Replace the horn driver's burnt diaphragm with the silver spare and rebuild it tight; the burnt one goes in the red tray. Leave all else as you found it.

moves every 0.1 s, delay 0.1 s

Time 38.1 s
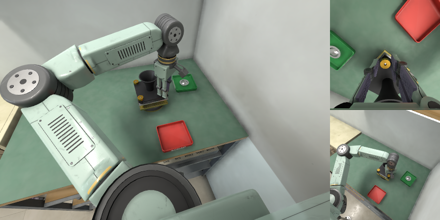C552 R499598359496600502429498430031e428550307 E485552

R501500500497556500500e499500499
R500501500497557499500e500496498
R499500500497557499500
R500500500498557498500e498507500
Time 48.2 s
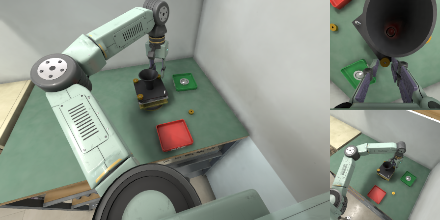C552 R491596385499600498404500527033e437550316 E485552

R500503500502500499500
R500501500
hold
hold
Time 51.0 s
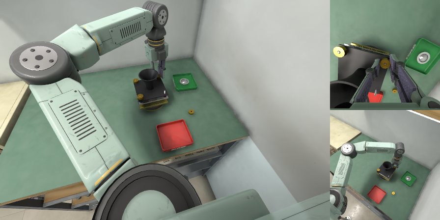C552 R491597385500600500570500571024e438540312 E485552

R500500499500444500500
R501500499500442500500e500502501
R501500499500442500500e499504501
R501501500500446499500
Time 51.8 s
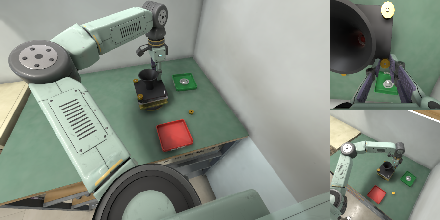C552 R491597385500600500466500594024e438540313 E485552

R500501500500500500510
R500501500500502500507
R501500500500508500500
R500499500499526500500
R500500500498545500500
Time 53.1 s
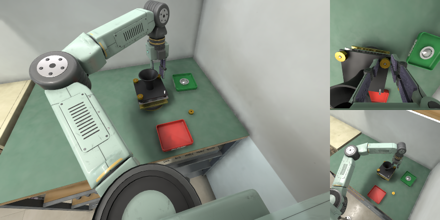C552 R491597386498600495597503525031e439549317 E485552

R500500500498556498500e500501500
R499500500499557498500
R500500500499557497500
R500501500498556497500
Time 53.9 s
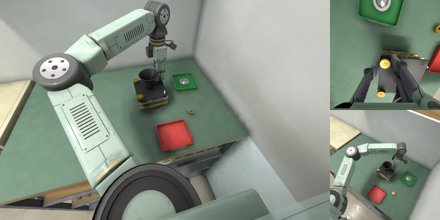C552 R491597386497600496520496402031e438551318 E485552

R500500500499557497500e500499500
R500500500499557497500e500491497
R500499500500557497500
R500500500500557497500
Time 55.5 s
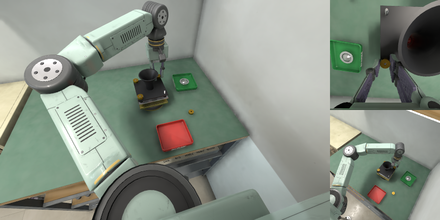C552 R491597385500600500413500450024e436548315 E485552

R500500500500442500500
R500500500500443500500
R500500500500443500500
R500500500500443500500
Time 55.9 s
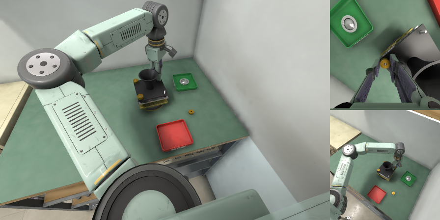C552 R491597386500600500478500402024e437543313 E485552

R500500500500443500500
R499500500500441500500e500497499
R499500500500441500500
R500500500500442500500e499502500
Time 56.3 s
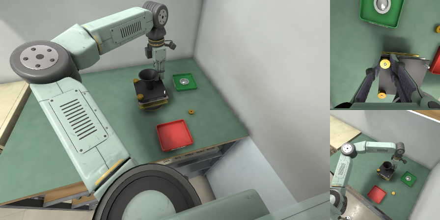C552 R491597386500600500556500417024e438541313 E485552

R500500500500442500500e499503500
R500500500500443500500
R500500499500442500500e500498499
R500500499500442500500e499503501
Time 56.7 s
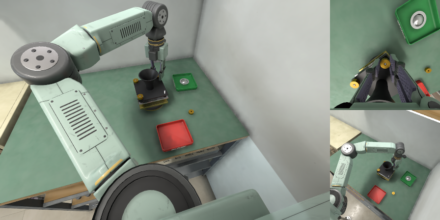C552 R491597386500600500599500485024e438540313 E485552

R500500499500443500500
R500500499500443500500e499502500
R500500499500442500500e499502500
R500500499500443500500
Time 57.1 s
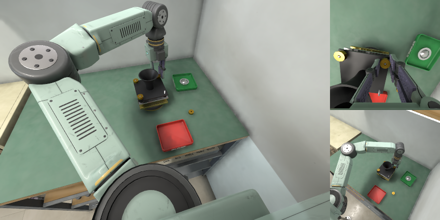C552 R491597385500600500578500563024e437541313 E485552

R500500500500443500500e500501501
R500500500500442500500
R501500500500441500500e501496499
R500500500500445500500
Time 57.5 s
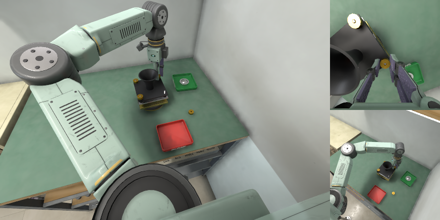C552 R491597385500600500518500598024e438541313 E485552

R500500500500465500500
R500500500500486500500
hold
hold
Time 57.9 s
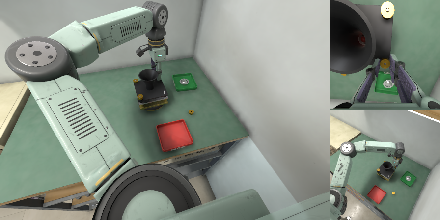C552 R491597385500600500466500594024e438538312 E485552

R500500500500502500510
R500500500500508500507
R500500500499526500500
R500500500498544500500
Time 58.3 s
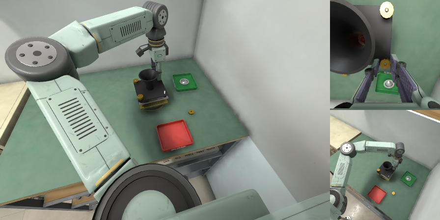C552 R491597385500600500470500596031e438538312 E485552

R500500501497554500500
R500500501497557500500
R500500500497557500500
R500501500498556499500
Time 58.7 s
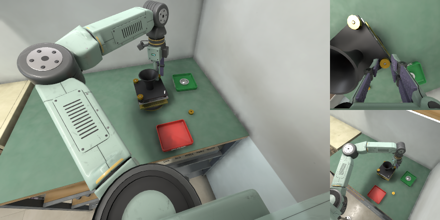C552 R491597386499600496549504587031e439544315 E485552

R501500500498556498500
R500500500499556498500
R500500500499557498500
R499501500499557498500
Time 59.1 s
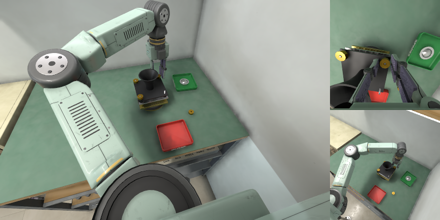C552 R491597386498600496597503525031e439548317 E485552

R500500500498556497500e500512504
R501500500498556497500e500504501
R500500500499556497500e500497499
R500499500499556498500
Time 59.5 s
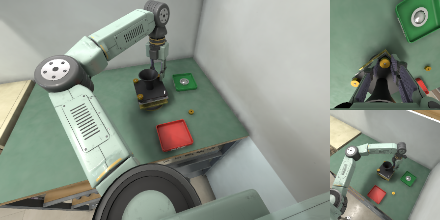C552 R491597385498600495585499447031e439550317 E485552

R499500500499556498500
R500501501499556497500e500500500
R500500500499556497500e500496499
R500499500499556498500
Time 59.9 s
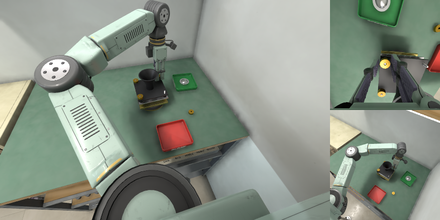C552 R491597386498600496520496402031e439550317 E485552

R500500500498557498500
R500501500498556497500e500500500
R500500500499556497500e499493497
R500499499501556497500
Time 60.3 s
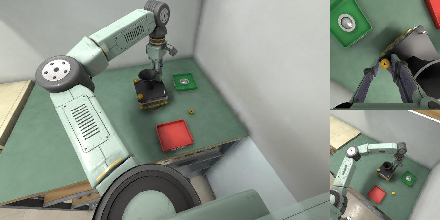C552 R491597386498600495442495418031e438550317 E485552

R500500500501556497500
R500501500501556497500
R500500500502556498500
R500500499502553499484
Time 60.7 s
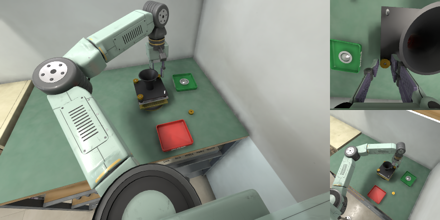C552 R491597386499600498401499485031e436553316 E485552

R501500499501537499500
R501501500500514500500
R500500501500482500500
R500500501500457500500
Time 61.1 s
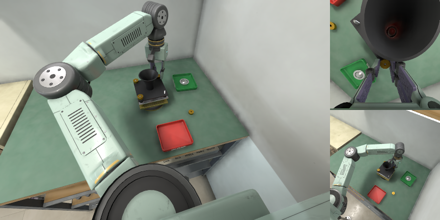C552 R491597385500600500403500524025e436554316 E485552

R500500501500445500500
R500500501500442500500
R500500501500442500500
R500500501500441500500
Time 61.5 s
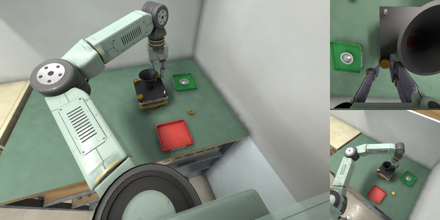C552 R491597385500600500413500450024e436551316 E485552

R499500501500442500500
R499500500500442500500
R499500500500442500500
R499500500500442501500
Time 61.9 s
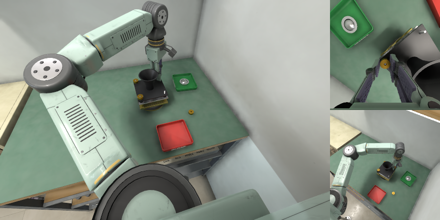C552 R491597386500600500468500405024e436548315 E485552

R499500500500443501500
R499500500500442500500
R499500500500441500500
R499500499500443500500
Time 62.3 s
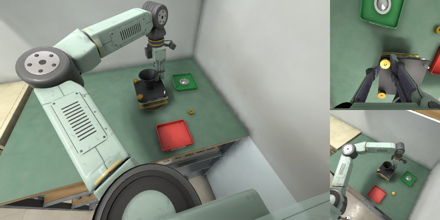C552 R491597386500600500557500418024e437542313 E485552

R499500499500442500500e501498500
R500500499499443500500
R500500499499442500500e501498500
R500500499499443500500e500502501
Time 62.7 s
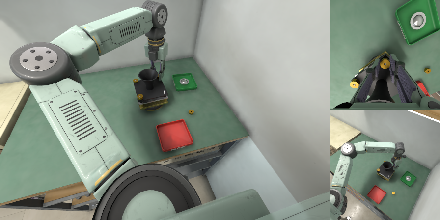C552 R491597386500600500597500476024e438541312 E485552

R500500499500443500500
R500500499499443500500e500502501
R500500499499443500500e499505502
R501500499500442500500
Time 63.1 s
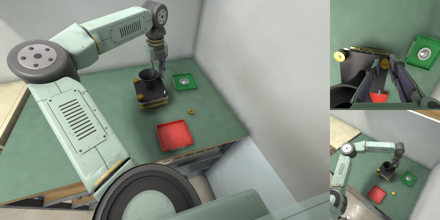C552 R491597386500600500578500563024e437541313 E485552

R501500499500442500500e500502501
R501500499500442500500
R501500500499443500500e502496500
R501500500499446500500
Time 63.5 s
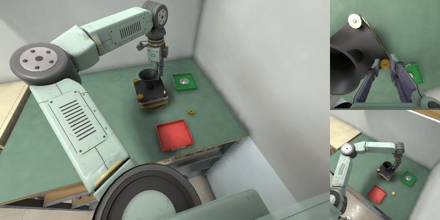C552 R491597385500600500507500600024e438540312 E485552

R501500500500466500500
R501500500500486500500
hold
hold
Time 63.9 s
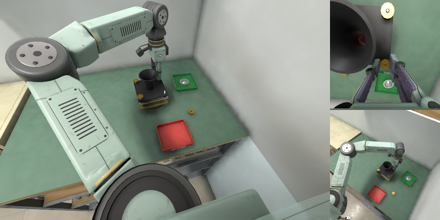C552 R491597385500600500466500594024e438538312 E485552

R501500500500503500510
R501500500500509500507
R500500500499527500500
R499500500498544500500
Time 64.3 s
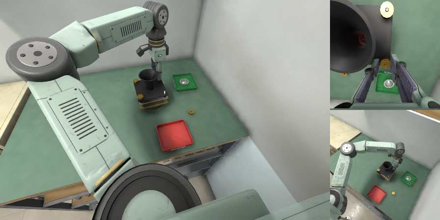C552 R491597385500600500475500597031e438539313 E485552

R500500501497553500500
R500500501497557500500
R500500501497557500500
R500500500498557499500
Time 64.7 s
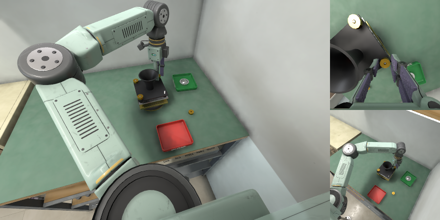C552 R491597386498600496549504587031e439544315 E485552

R500500500498556498500
R499500500498557498500
R500500500499557497500
R500501500499557497500e498514503
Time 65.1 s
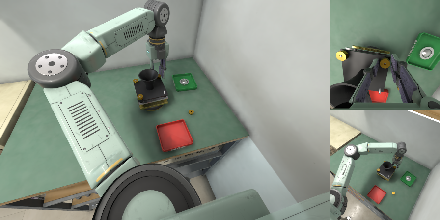C552 R491597386498600495597503525031e439548317 E485552

R500500500499556498500
R500500500499557498500e501503502
R500500500499556498500e501494499
R500500500498557497500
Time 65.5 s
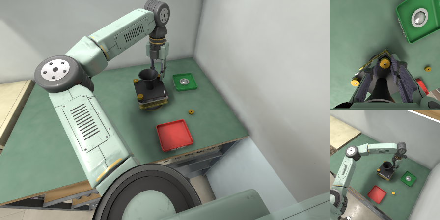C552 R491597386498600496584500446031e438550317 E485552

R500500500498556497500
R500500500499556497500e500499500
R500500500499557497500e500494498
R500500500499557498500
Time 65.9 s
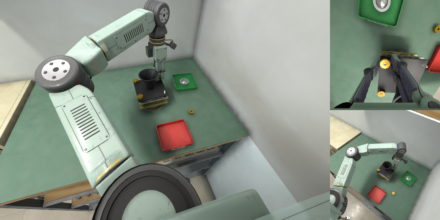C552 R491597385498600495520496402031e439549317 E485552

R500500500499556498500
R500500500499556497500e499502500
R500500500499556497500e499494497
R500500500500556497500
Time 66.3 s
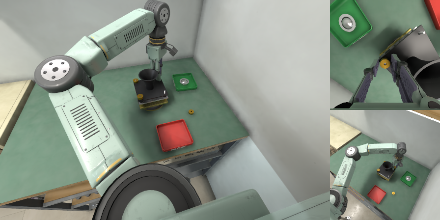C552 R491597386498600496443495418031e438550317 E485552

R500500500501557497500
R500500500502556498500
R500500499502557498500
R500500499501553499484
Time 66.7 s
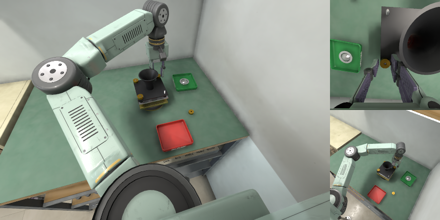C552 R491596386499600499401499486031e437553316 E485552

R500501500501536499500
R501500500500514500500
R500500500500482500500
R500499500500457500500
